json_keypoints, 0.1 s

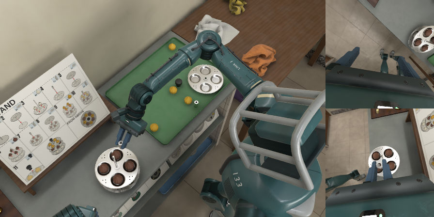R 522 -27 231, 22 58 -78, 94 -35 1, 16. L 495 308 304, 0 0 -100, 0 -100 0, 110. Base. Camera 232 401 1292, 15 -49 -86, -96 -28 -1
{"right": {"points": [494.9, -97.5, 324.5, 505.2, -21.1, 230.7, 538.6, -33.7, 231.0]}, "left": {"points": [494.5, 307.6, 423.6, 494.6, 242.6, 303.5, 494.6, 372.6, 303.6]}, "base": [0.0, 0.0, 0.000]}

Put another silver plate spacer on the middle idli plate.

{"right": {"points": [511.1, -64.3, 323.5, 531.8, 8.3, 229.7, 550.5, 0.5, 230.0]}, "left": {"points": [494.5, 307.8, 423.1, 494.5, 242.8, 303.1, 494.6, 372.8, 303.1]}}
